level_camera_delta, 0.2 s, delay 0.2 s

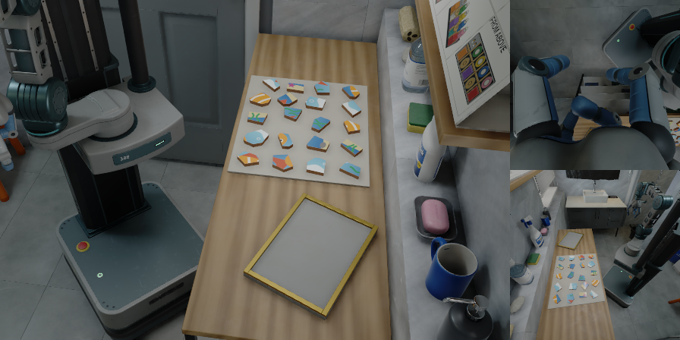R -531 766 811, 0 100 0, 81 0 59, 25, tips 0 -68 157, 39 0 157, 0 -23 98, -39 0 157. Base. Camera 1047, 1 71 71, 100 -2 0

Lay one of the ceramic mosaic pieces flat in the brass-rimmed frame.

R502501499500500500499t500500500i500500500m500500500r500500500 B515501565
